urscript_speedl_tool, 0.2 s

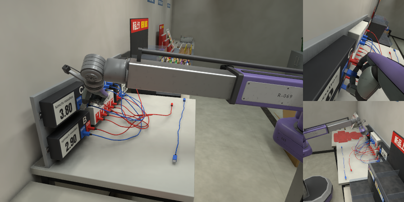R -243 334 713, -41 91 2, 19 7 98, 0, tips 18 35 104, 19 60 104, 7 32 70, -8 29 64, -17 31 56. Base. Camera 1354, 1 39 92, 100 -2 0

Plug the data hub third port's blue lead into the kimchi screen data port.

speedl(in_tool([0.007, 0.001, 0.003, 0.00, 0.00, 0.00]), a=5)
rq_move(255)
set_thumb([-0.002, 0.010, -0.008])
set_index([0.002, -0.015, -0.010])
set_middle([0.000, 0.000, 0.000])
set_ring([0.000, 0.000, 0.000])
set_little([0.000, 0.000, 0.000])
set_base([0.000, 0.000, 0.00])
